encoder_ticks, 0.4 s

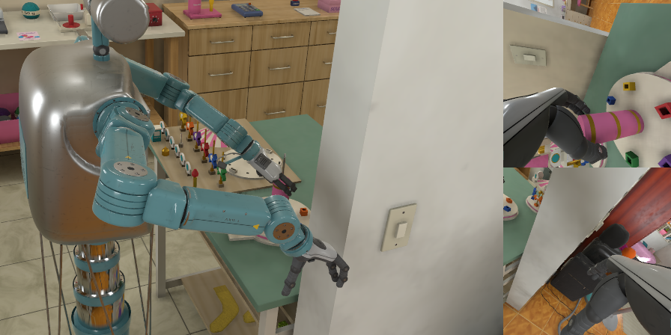R joints 66 111 -77 105 101 -37 -8, 347 -570 265, 0 0 -100, 100 0 0, 96, tips 15 -12 123, 21 106 124, 4 106 125. L joints 63 17 -85 90 18 -50 7, 545 -18 141, 59 19 -78, -33 94 -2, 66, tips 15 -6 125, 21 -87 126, 4 -87 126. Torso joints 389. Base. Camera -193 -1385 1084, 37 79 -50, 92 -39 7
2795,3308,1171,3245,3199,1622,1955,96,15,-12,123,21,106,124,4,106,125,2766,2245,1076,3071,2251,1481,2123,66,15,-6,125,21,-87,126,4,-87,126,389,0,0,2048

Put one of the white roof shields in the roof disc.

2795,3308,1171,3245,3199,1622,1954,96,15,-12,123,21,106,124,4,106,125,2782,2255,1091,3180,2259,1379,2140,66,15,-6,125,21,-87,125,4,-87,126,389,0,0,2048
